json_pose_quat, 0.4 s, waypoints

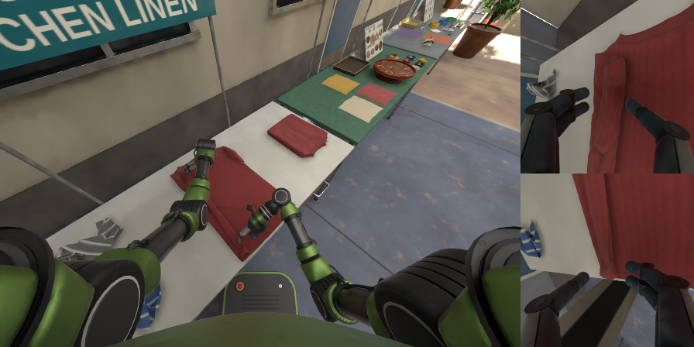R 309 58 857, -36 43 -83, 47 -69 -56, 51, tips 0 -34 145, 12 33 146, -12 33 146. L 662 372 852, -16 73 -66, 51 -51 -69, 50, tips 0 34 145, 12 -33 146, -12 -33 146. Base. Head 0 55. Camera 107 1 1632, 57 0 -82, 0 -100 0
{"right": {"position": [0.309, 0.058, 0.857], "rotation": [0.272, -0.912, -0.288, 0.110], "gripper": 0.051, "thumb": [0.000, -0.034, 0.145], "index": [0.012, 0.033, 0.146], "middle": [-0.012, 0.033, 0.146]}, "left": {"position": [0.662, 0.372, 0.852], "rotation": [0.410, -0.870, -0.273, -0.037], "gripper": 0.050, "thumb": [0.000, 0.034, 0.145], "index": [0.012, -0.033, 0.146], "middle": [-0.012, -0.033, 0.146]}, "base": [0.000, 0.000, 0.000], "head": [0.000, 0.960]}

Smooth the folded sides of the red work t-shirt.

{"right": {"position": [0.395, -0.008, 0.912], "rotation": [0.200, -0.969, -0.145, -0.001], "thumb": [0.000, -0.035, 0.145], "middle": [-0.012, 0.034, 0.147]}, "left": {"position": [0.650, 0.288, 0.922], "rotation": [0.214, -0.935, -0.257, -0.114]}, "head": [-0.001, 0.957]}
